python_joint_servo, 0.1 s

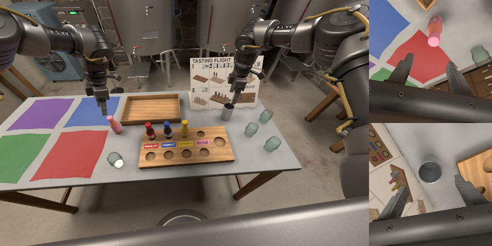R joints 109 24 -129 68 -68 28 58, 639 -317 171, 0 0 -100, -97 25 0, 85. L joints 114 10 -143 69 -72 36 -102, 605 307 189, -15 25 -96, -86 -50 0, 60. Torso joints 776. Base. Camera 126 -9 617, 63 -7 -77, -12 -99 0
right.servo_j([1.911, 0.417, -2.246, 1.191, -1.181, 0.486, 1.017])
right.gripper.move(0.085)
left.servo_j([1.987, 0.183, -2.493, 1.207, -1.261, 0.636, -1.775])
left.gripper.move(0.060)
torso.move(0.776)
base.move(0.000, 0.000, 0.000)

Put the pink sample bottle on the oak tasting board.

right.servo_j([1.911, 0.417, -2.245, 1.192, -1.181, 0.485, 1.018])
left.servo_j([1.979, 0.183, -2.492, 1.205, -1.256, 0.630, -1.772])
left.gripper.move(0.052)
